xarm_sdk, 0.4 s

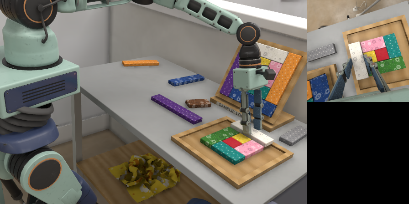R 472 -469 55, -7 -29 -95, -97 23 0, 43. Base. Camera -396 -717 521, 72 53 -44, 62 -78 8
arm.set_servo_cartesian([472.1, -468.5, 55.0, 179.8, -17.7, -103.5])
arm.set_gripper_position(265)
base.move(0.0, 0.0, 0.0)

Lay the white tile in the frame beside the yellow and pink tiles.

arm.set_servo_cartesian([471.0, -467.6, 49.1, 179.8, -17.7, -103.5])
arm.set_gripper_position(218)
